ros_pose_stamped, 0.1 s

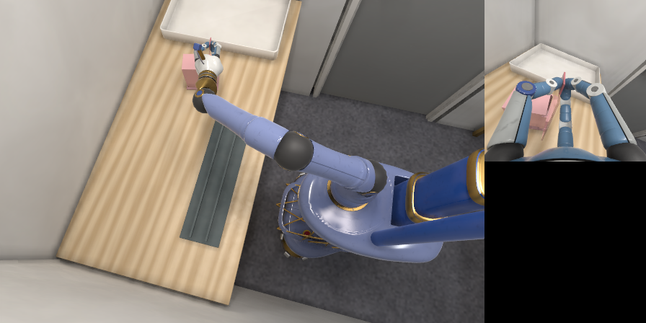R 647 -324 279, 21 -95 -23, -96 -16 -23, 0, tips 0 -13 145, 5 1 145, -5 4 145. Base. Camera 370 314 1106, 9 -30 -95, -97 -24 -1
pose: {position: {x: 0.6466, y: -0.3238, z: 0.2788}, orientation: {x: 0.547, y: -0.560, z: 0.529, w: 0.328}}
gripper: {position: 0.0000}
thumb: {thumb_x: 0.0000, thumb_y: -0.0126, thumb_z: 0.1448}
index: {index_x: 0.0052, index_y: 0.0008, index_z: 0.1446}
middle: {middle_x: -0.0049, middle_y: 0.0035, middle_z: 0.1453}
base: {forward: 0.0000, left: 0.0000, turn_left: 0.000}

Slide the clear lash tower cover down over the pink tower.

pose: {position: {x: 0.6534, y: -0.3435, z: 0.2909}, orientation: {x: 0.512, y: -0.582, z: 0.559, w: 0.294}}
gripper: {position: 0.0025}
thumb: {thumb_x: 0.0000, thumb_y: -0.0015, thumb_z: 0.1387}
index: {index_x: -0.0106, index_y: -0.0060, index_z: 0.1337}
middle: {middle_x: 0.0112, middle_y: -0.0067, middle_z: 0.1331}
base: {forward: 0.0000, left: 0.0001, turn_left: 0.000}
